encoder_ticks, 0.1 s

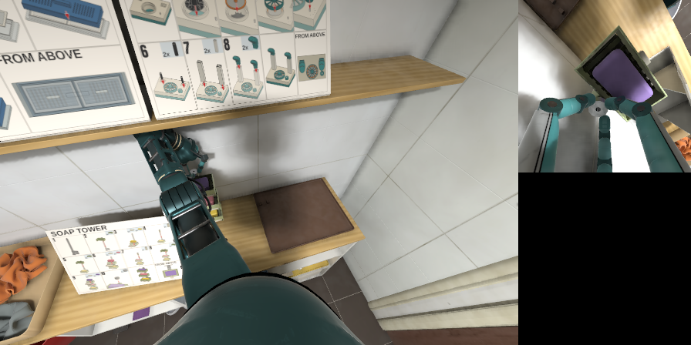R joints -35 63 47 -42 -105 -103, 592 274 1120, -1 0 -100, -57 82 0, 24, tips 0 -25 151, 8 5 151, -23 13 151. Torso joints 786. Base. Head 1 49. Camera 108 1 1679, 66 1 -75, 2 -100 0
1649,2764,2578,1574,850,877,24,0,-25,151,8,5,151,-23,13,151,786,0,0,2048,2059,2602

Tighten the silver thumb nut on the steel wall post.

1651,2749,2613,1578,863,831,38,0,-33,152,20,12,151,-28,16,152,786,0,0,2048,2061,2602
